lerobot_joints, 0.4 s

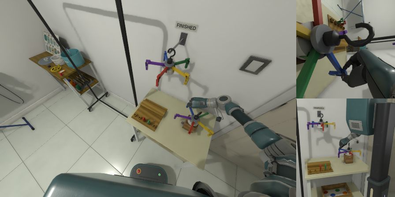R joints 42 53 -60 66 126 -53 -135, 589 -263 144, 56 19 -81, -22 97 7, 1, tips 12 37 123, 16 61 125, 7 45 63, -10 43 56, -22 42 51. Torso joints 840. Base. Camera 127 4 787, 60 8 -80, 13 -99 0
{"j1.pos": 42.2, "j2.pos": 52.9, "j3.pos": -59.6, "j4.pos": 66.2, "j5.pos": 126.3, "j6.pos": -52.5, "j7.pos": -134.6, "grip.pos": 1, "thumb_x.pos": 12.1, "thumb_y.pos": 37.0, "thumb_z.pos": 123.2, "index_x.pos": 16.1, "index_y.pos": 61.3, "index_z.pos": 125.2, "middle_x.pos": 6.7, "middle_y.pos": 45.3, "middle_z.pos": 63.0, "ring_x.pos": -10.1, "ring_y.pos": 42.9, "ring_z.pos": 56.2, "little_x.pos": -21.8, "little_y.pos": 41.5, "little_z.pos": 51.3, "t1.pos": 840.3, "forward.pos": 0.0, "left.pos": 0.0, "turn_left.pos": 0.0}

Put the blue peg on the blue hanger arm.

{"j1.pos": 42.3, "j2.pos": 52.8, "j3.pos": -59.6, "j4.pos": 66.2, "j5.pos": 126.2, "j6.pos": -52.5, "j7.pos": -134.6, "grip.pos": 25, "thumb_x.pos": 14.2, "thumb_y.pos": 20.4, "thumb_z.pos": 124.2, "index_x.pos": 15.2, "index_y.pos": 74.8, "index_z.pos": 125.2, "middle_x.pos": 6.7, "middle_y.pos": 44.0, "middle_z.pos": 68.3, "ring_x.pos": -10.1, "ring_y.pos": 40.1, "ring_z.pos": 61.6, "little_x.pos": -21.4, "little_y.pos": 39.9, "little_z.pos": 56.0, "t1.pos": 840.2, "forward.pos": 0.0, "left.pos": -0.1, "turn_left.pos": 0.0}
